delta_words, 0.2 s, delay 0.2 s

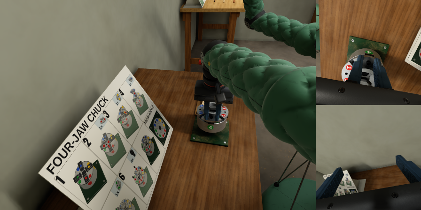R 175 108 996, -94 29 -15, -3 37 93, 110. L 139 480 543, 0 100 0, -96 0 28, 22. Camera 1416, -5 61 79, 100 8 0

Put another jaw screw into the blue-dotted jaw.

R right 0 tipaway 0 L right 1 up 16 away 12 ccw 2
